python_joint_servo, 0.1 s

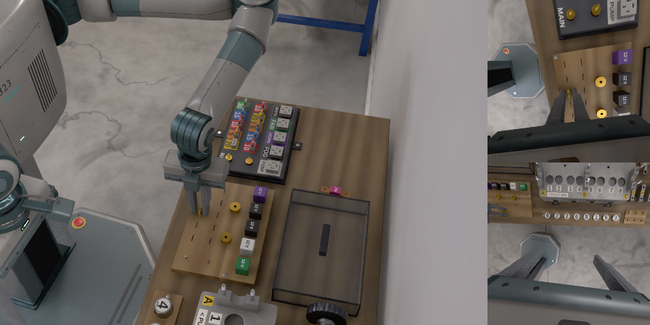R joints 126 70 -89 128 -58 109 -117, 382 -366 316, 0 0 -100, 0 -100 0, 128. L joints 92 19 -105 117 -95 77 16, 470 16 15, 0 0 -100, 99 11 0, 17. Torso joints 668. Camera 798 -664 1085, -20 60 -77, 95 32 0
right.servo_j([2.204, 1.224, -1.562, 2.232, -1.010, 1.897, -2.037])
right.gripper.move(0.128)
left.servo_j([1.609, 0.326, -1.825, 2.049, -1.654, 1.337, 0.271])
left.gripper.move(0.017)
torso.move(0.668)

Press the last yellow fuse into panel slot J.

left.servo_j([1.608, 0.328, -1.824, 2.051, -1.655, 1.335, 0.271])
